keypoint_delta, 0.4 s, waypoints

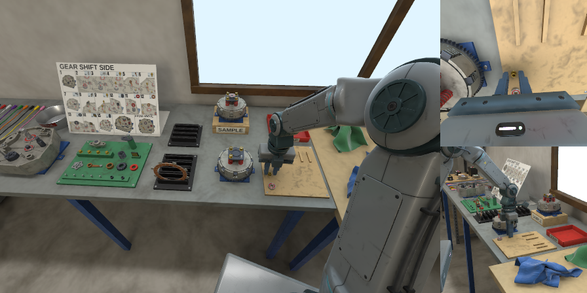R 185 585 433, 0 100 -1, 100 0 -7, 21. Base. Head 21 46. Camera 617, 0 72 69, 100 0 0

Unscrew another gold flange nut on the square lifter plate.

R494430502507500522491500478 B500500500 E499500
